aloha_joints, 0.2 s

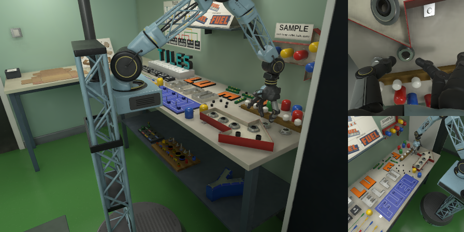R joints 17 50 5 95 -7 35 -92, 749 -164 62, 0 0 -100, 9 100 0, 50, tips 0 -38 176, 30 124 157, 0 36 178, -30 125 157. Torso joints 700. Camera -162 -1074 630, 34 84 -42, 92 -39 -4
[0.297, 0.870, 0.091, 1.666, -0.127, 0.607, -1.613, 0.33, 0.000, -0.038, 0.176, 0.030, 0.124, 0.157, 0.000, 0.036, 0.178, -0.030, 0.125, 0.157, 0.700]

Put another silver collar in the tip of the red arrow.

[0.298, 0.892, 0.089, 1.667, -0.131, 0.585, -1.611, 0.37, 0.000, -0.041, 0.176, 0.030, 0.124, 0.157, 0.000, 0.039, 0.178, -0.030, 0.125, 0.157, 0.700]
